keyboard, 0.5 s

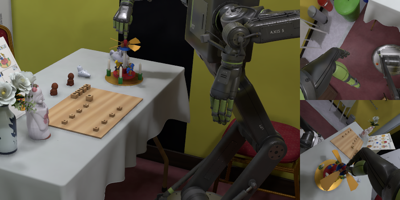R -76 681 2240, 0 100 -1, -23 -1 -97, 0, tips 15 40 125, 17 52 126, 6 44 74, -10 40 66, -22 39 60. L 264 606 1358, 37 83 42, 55 -56 62, 96, tips 15 12 123, 21 -106 124, 4 -106 125, -13 -107 122, -28 -104 102. Base. Camera 1635, 2 41 91, 100 -6 0

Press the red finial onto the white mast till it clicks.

R> d1 f12 w1 thumb 1 7 -2 index 1 -6 -2 middle 0 0 -4 ring 0 1 -4 little 1 0 -3 L> s1
